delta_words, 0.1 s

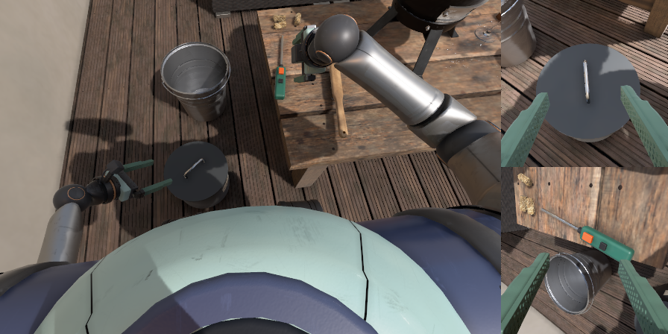R 119 452 464, -8 79 61, 10 62 -78, 77. L -279 663 240, 50 69 53, 72 0 -69, 80. Camera 1004, 0 93 36, 100 0 0

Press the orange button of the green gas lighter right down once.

R right 1 near 1 tipaway 0 open 3 L right 0 tipaway 0
